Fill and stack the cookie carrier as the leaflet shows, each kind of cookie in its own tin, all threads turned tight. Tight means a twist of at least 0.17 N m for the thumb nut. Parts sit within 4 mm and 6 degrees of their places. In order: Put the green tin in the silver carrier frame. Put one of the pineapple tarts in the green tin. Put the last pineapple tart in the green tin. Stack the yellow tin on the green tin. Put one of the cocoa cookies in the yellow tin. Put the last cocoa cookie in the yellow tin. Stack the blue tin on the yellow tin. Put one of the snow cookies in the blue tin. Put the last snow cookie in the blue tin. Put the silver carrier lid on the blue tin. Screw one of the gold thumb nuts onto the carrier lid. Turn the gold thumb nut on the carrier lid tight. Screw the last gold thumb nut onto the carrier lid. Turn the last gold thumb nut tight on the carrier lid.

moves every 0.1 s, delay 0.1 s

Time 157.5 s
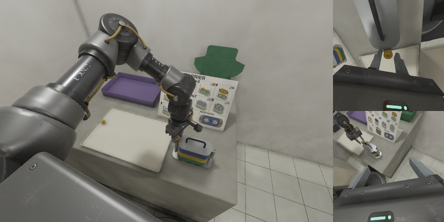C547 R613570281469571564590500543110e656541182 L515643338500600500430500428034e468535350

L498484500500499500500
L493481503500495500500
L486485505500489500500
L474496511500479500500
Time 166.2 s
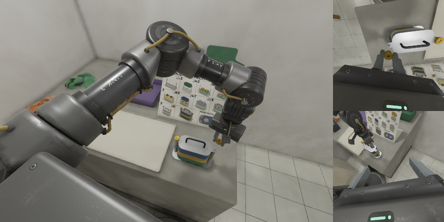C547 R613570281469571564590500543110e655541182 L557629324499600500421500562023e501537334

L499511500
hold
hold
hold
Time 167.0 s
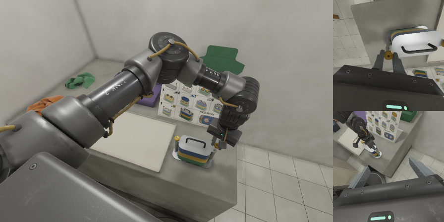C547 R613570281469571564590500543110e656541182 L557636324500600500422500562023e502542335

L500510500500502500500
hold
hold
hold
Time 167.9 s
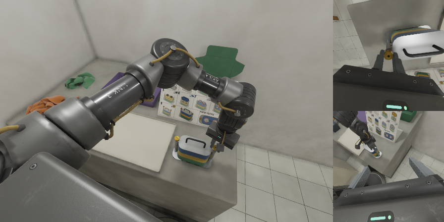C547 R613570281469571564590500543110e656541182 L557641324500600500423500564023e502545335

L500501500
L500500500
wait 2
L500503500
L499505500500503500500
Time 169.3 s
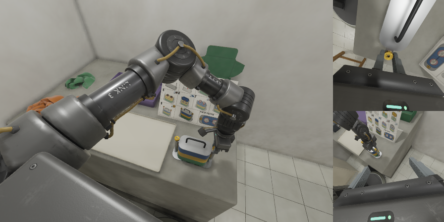C547 R613570281469571564590500543110e656541182 L557643325500600500526500597023e505539332

L500500500500557500500e500501500
L500500500500557500500e500500500
L500500500500557500500e499500501
L500500500500557500500e499501501
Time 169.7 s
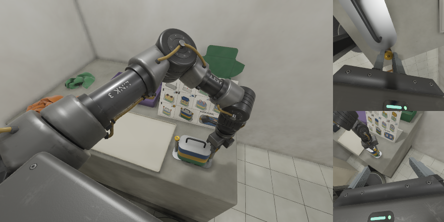C547 R613570281469571564590500543110e656541182 L557643325500600500589500546023e506539331

L500500500500558500500e500500500
L500500500500558500500e500500500
L499500500500557500500e499501501
L499500500500557500500
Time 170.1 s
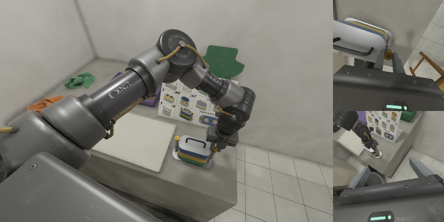C547 R613570281469571564590500543110e656541182 L557643325500600500594500466023e506539331

L499500500500557500500e500499500
L499500500500557500500e499502501
L499500500500558500500e499501501
L499500500500558500500e500500500
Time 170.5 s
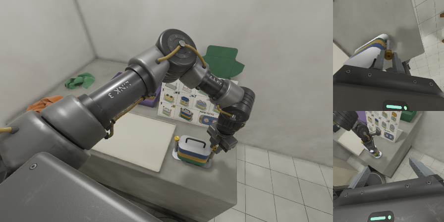C547 R613570281469571564590500543110e656541182 L557643325500600500539500408023e505539332

L499500500500557500500e499501501
L499500500500557500500e500499500
L499500500500557500500e500500500
L499500500500557500500e501499499
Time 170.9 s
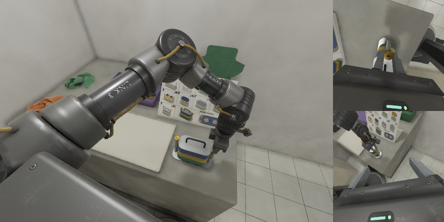C547 R613570281469571564590500543110e656541182 L557643325500600500459500409023e505539332

L499500500500557500500e501499499
L499500500500558500500e501499499
L499499500500557500500e501499499
L499499500500553500500
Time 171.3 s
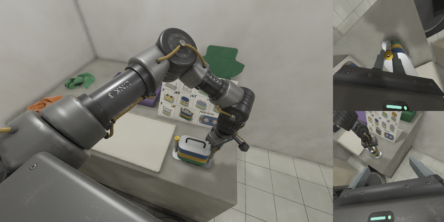C547 R613570281469571564590500543110e656541182 L557643325500600500405500469023e505539331

L500499500500534500500
hold
hold
hold
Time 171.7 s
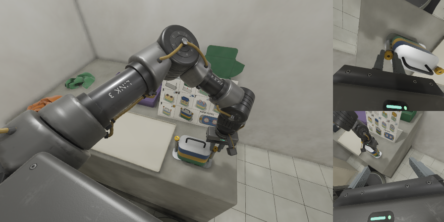C547 R613570281469571564590500543110e656541182 L557643325500600500402500520023e506537331

L499499500500500500511
hold
hold
L500500500
L500500500500488500500
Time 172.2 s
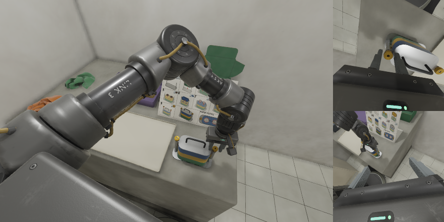C547 R613570281469571564590500543110e656541182 L557643325500600500402500520034e506537331

L500500500500466500500
L500500500500449500500
L500500500500443500500
L499501500500443500500
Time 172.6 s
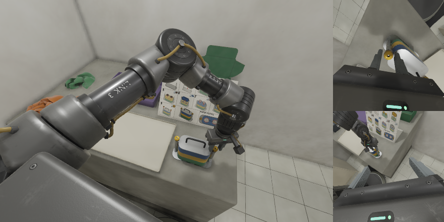C547 R613570281469571564590500543110e656541182 L557643325500600500403500478034e505540332

L499500500500443500500
L500500500500442500500
L500500500500442500500
L500500500500443500500
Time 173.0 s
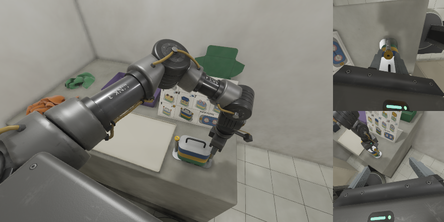C547 R613570281469571564590500543110e656541182 L557643325500600500451500413034e503547334

L500500500500443500500e499505501
Re500500500 L499500500500443500500e501498499
L500500500500443500500e501497500
L500500499500443500500e500499499
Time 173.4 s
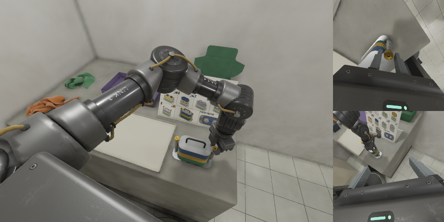C547 R613571281469571564590500543110e656541182 L557643325500600500532500405034e502550335

Re500500500 L500500500500442500500e501501500
L500500500500442500500e501498500
L499500500500442500500e500499500
Re500500500 L499499500500443500500e500500500
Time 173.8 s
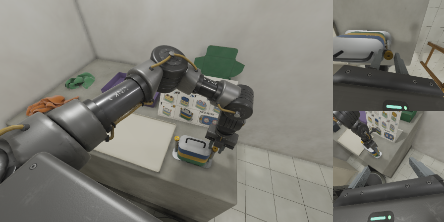C547 R613570281469571564590500543110e656541182 L557643325500600500592500460034e502549335

L500500500500442500500e500502500
L500500500500442500500e501502501
L500500500500443500500e501499500
L500500500500443500500e501500500
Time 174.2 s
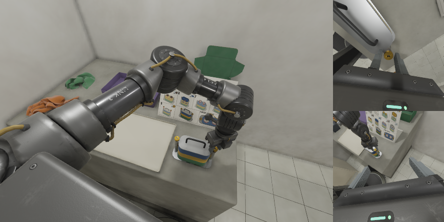C547 R613571281469571564590500543110e656541183 L557643325500600500591500541034e502550335

L500499500500443500500e501499500
L500500500500442500500e501499499
L499500500500442500500e500501501
L500500499500442500500e501499499
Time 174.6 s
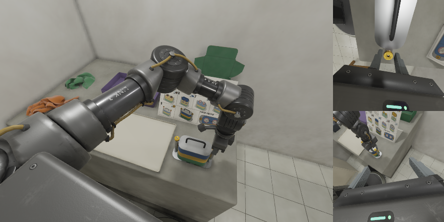C547 R613571281469571564590500543110e656541182 L557643325500600501531500595034e502550335

Re501501500 L500500500500443500500e499501501
L500499500500455500500
L499500500500477500500
hold
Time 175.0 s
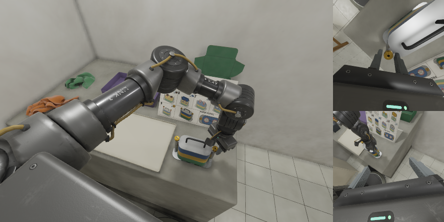C547 R613570281469571564590500543110e656541183 L557643325500600500456500590034e502550335

hold
L500500500500500499496
hold
hold
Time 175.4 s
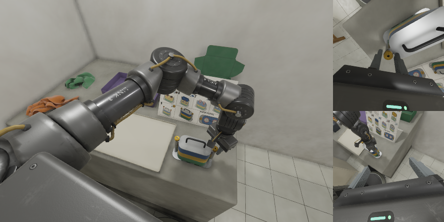C547 R613570281469571564590500543110e656541183 L557643325500600501451500587034e502551335

L500500500499500500496
hold
L500500500500500500496
hold
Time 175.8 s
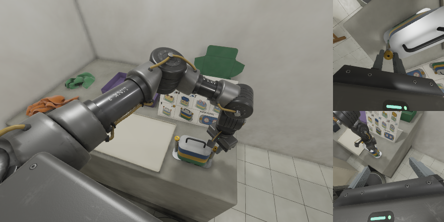C547 R613570281469571564590500543110e656541183 L557643325500600500451500587025e501551335

L499500500500500500496
hold
hold
L499500500500513500500
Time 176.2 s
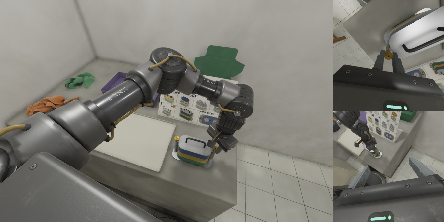C547 R613570281469571564590500543110e656541183 L557643325500600500450500587023e501551335

L499500500500535500500
L499500500500551500500e504484497
L499500500500556501500
L499500500501557500500
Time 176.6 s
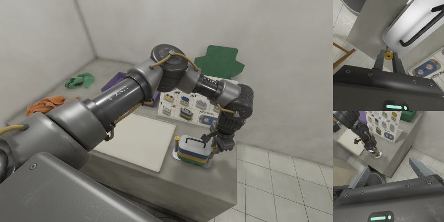C547 R613570281469571564590500543110e656541183 L557643325500600500491500600023e502548335

L499500500501558500500
L499499500500558500500e508483492
L499499500500558500500
L499499500501559500500e505492495
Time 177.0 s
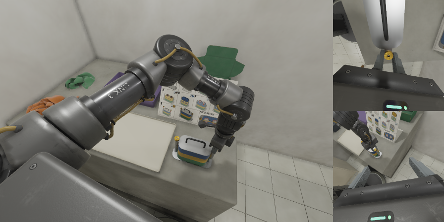C547 R613570281469571564590500543110e656541183 L557643324500600500567500574023e504542333

L499499500501558500500e501500499
L499499500500557500500
L499499500500557500500e501499499
L500499500500557500500e499502501
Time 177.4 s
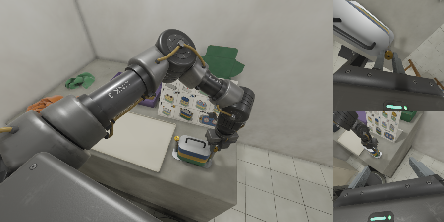C547 R613570281469571564590500543110e656541183 L557643324500600500600500499023e505539331

L500499500500558500500e500501500
L500499500500557500500e500499500
L500499500500558500500e499500501
L500499500500558500500e500499500
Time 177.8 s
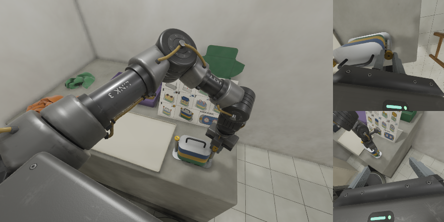C547 R613570281469571564590500543110e656541183 L557643324500600500567500426023e506539331

L500499500500559500500e500500500
L500499500500557500500e500499500
L500499500500558500500e500499500
L500499500500557500500e500500500
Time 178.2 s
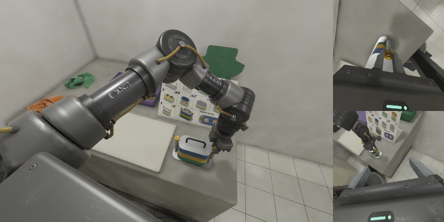C547 R613570281469571564590500543110e656541183 L557643325500600500489500401023e506539332

L500499500500557500500e501499499
L500499500500558500500e500499500
L500499500500558500500e500501500
L500499500500558500500
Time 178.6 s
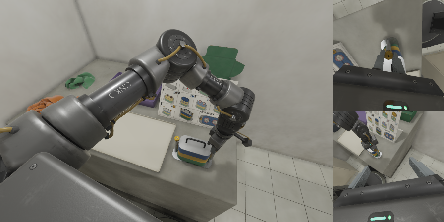C547 R613571281469571564590500543110e656541183 L557644325500600500419500441023e506539331

L500499500500558500500
L500499500500546500500
L499499500500523500500
hold
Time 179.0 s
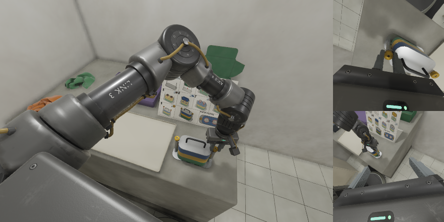C547 R613570281469571564590500543110e656541183 L557643325500600500401500514023e507536330

hold
hold
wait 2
L500499500500500500510
hold
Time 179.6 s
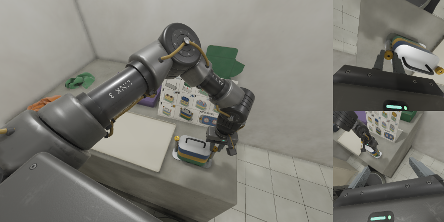C547 R613570281469571564590500543110e656541183 L557643325500600500402500520023e507536330

hold
hold
hold
hold
L499500500500487500500
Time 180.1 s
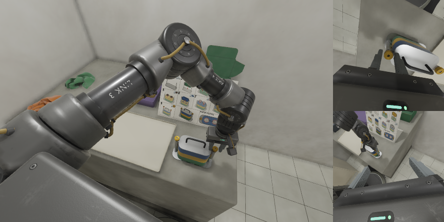C547 R613570281469571564590500543110e656541183 L557643325500600500402500520033e507535330

L499500500500465500500
L499500500500449500500
L500500499500443500500
L500500500500442500500
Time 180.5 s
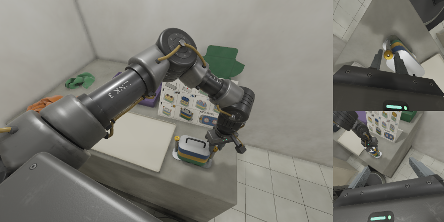C547 R613570281469571564590500543110e656541183 L557643325500600500405500468033e506539331

L500500500500443500500
L500500500500442500500
L499500500500442500500
L499500500500442500500
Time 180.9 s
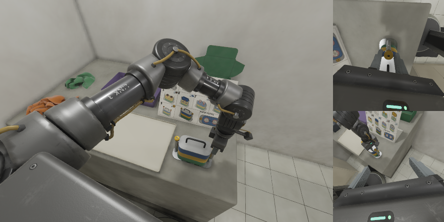C547 R613570281469571564590500543110e656541183 L557643325500600500460500408033e503545334

L500500500500442500500e498509502
L500500500500443500500e499504501
Re500499499 L500500499500442500500e500500500
L500500499500443500500e501500501
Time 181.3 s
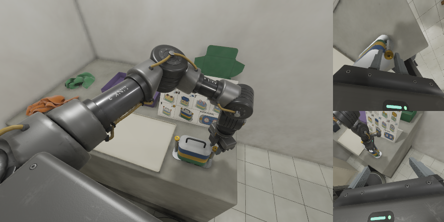C547 R613570281469571564590500543110e656541183 L557643325500600500541500409033e502549335

L500500500500442500500e501498500
L499501500500443500500e500500500
L500499500500442500500e500500500
Re500500500 L500499500500442500500e501498499
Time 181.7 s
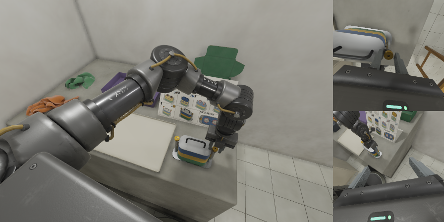C547 R613570281469571564590500543110e656541182 L557643325500600500595500469033e502549335

L500500500500442500500e500499499
L500500500500443500500e501499500
L500500500500442500500
Re500499499 L499500500500442500500e500501500
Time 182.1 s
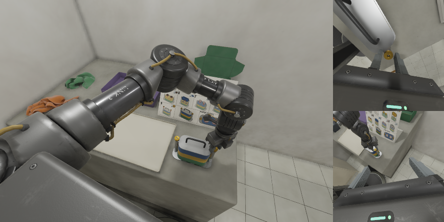C547 R613570281469571564590500543110e656541183 L557643325500600500587500550033e502549335

L499500500500442500500e501498500
L500499500500443500500e501499500
L500500499499443500500e500499500
L500500500500443500500e501500500
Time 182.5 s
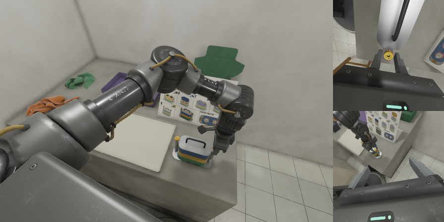C547 R613570281469571564590500543110e656541182 L557643324500600500521500598033e502550335

L500499501500442500500e500499500
L500500500500454500500
L499500500500477500500
hold
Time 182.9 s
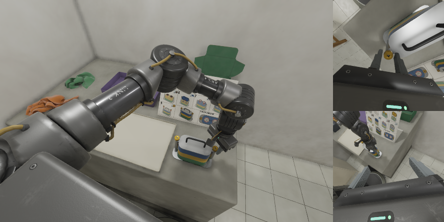C547 R613570281469571564590500543110e656541183 L557642325500600500452500588033e502549335

L499500500
L500500500500500500496
L500500500
hold
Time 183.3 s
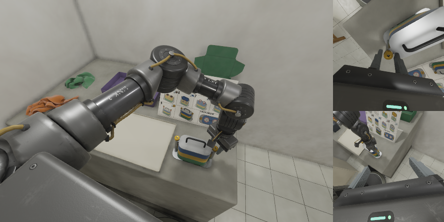C547 R613570281469571564590500543110e656541183 L557642325500600500451500587030e502550335

L499500500500500500496
hold
L500500500500500500496
hold
